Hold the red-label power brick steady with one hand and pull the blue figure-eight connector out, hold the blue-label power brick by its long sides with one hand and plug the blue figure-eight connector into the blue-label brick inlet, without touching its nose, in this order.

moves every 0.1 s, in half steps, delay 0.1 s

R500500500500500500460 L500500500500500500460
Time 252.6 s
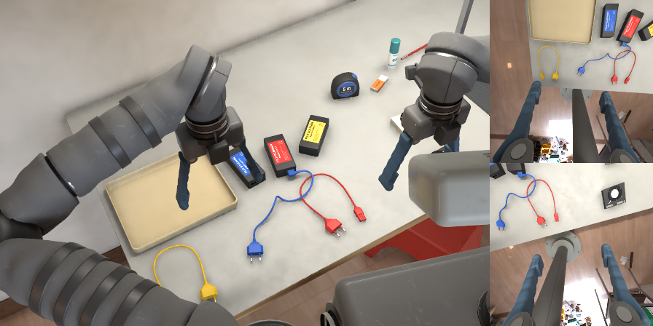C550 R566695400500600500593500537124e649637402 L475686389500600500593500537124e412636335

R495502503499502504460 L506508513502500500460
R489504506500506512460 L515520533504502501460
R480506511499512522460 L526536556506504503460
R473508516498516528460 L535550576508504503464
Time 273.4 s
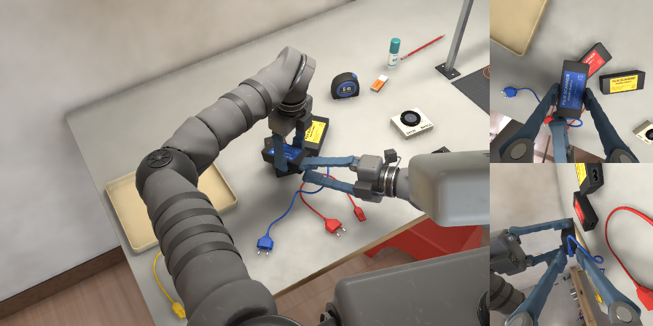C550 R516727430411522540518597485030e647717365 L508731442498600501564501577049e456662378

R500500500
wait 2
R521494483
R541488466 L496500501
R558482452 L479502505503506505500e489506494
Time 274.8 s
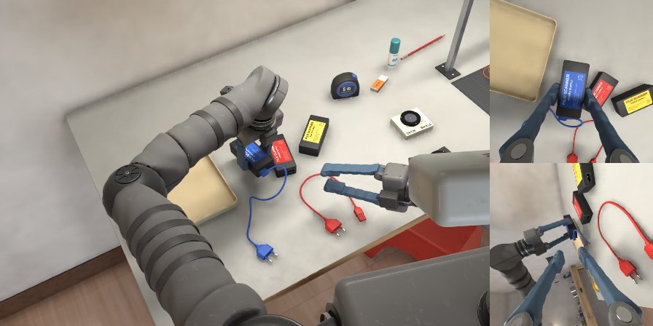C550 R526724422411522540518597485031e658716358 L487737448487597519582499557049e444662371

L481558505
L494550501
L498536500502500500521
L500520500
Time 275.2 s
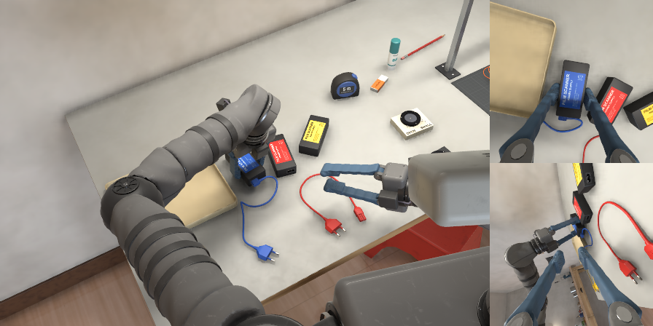C550 R526724422411522540518597485031e658716358 L483746449487597522585499553049e442667368

hold
hold
hold
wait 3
L500482500
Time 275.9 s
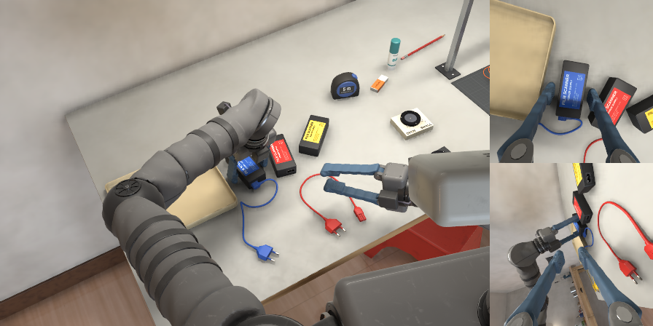C550 R526724422411522540518597485031e658716358 L483748449487596523584499553070e443668368

L500460500e496484501
L500436500e492470503
L500422500498500500500e492460503
L500414500e491452505
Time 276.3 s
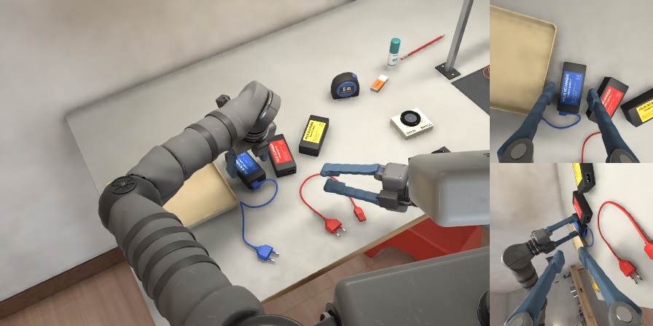C550 R526724422411522540518597485031e658716358 L483741449487596523585499553070e442666368

L498412500
L500422500
L500434500
L500458500
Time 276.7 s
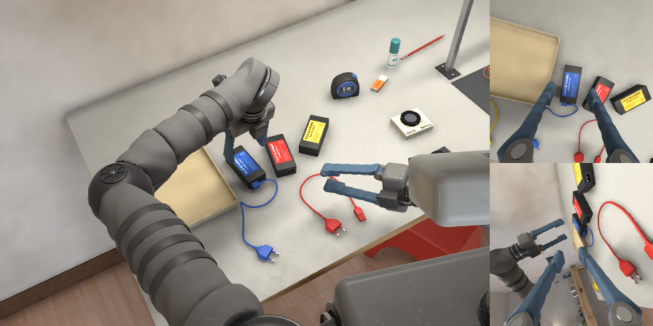C550 R526724422411522540518597485031e658716358 L483727449487597522584499554070e440658369

hold
hold
L500498500
hold
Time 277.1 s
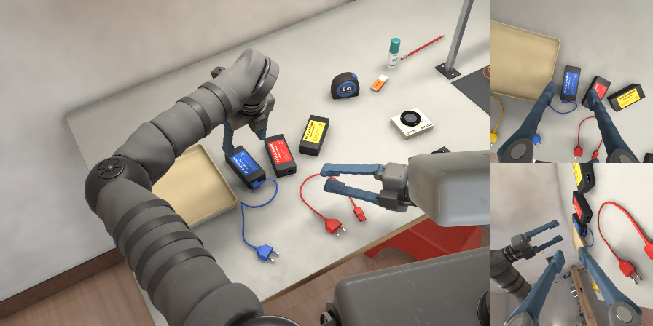C550 R526724422411522540518597485031e658716358 L483723449487597522584499554070e440655369

hold
hold
hold
hold
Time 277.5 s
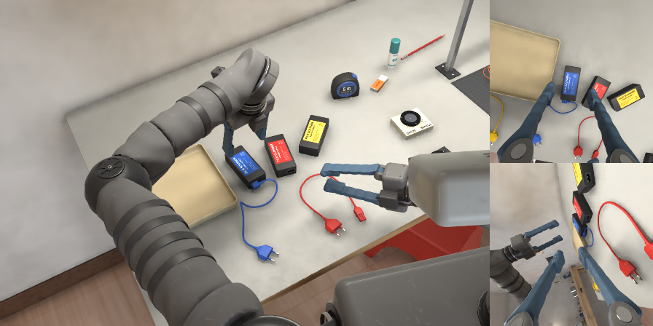C550 R526724422411522540518597485031e658716358 L483723449487597522584499554070e440655369

hold
hold
hold
hold
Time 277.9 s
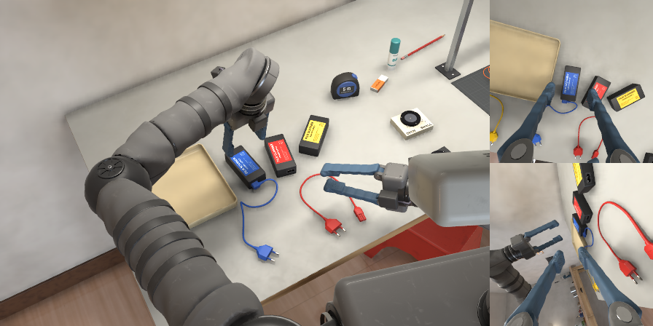C550 R526724422411522540518597485031e658716358 L483723449487597522584499554070e440655369

done
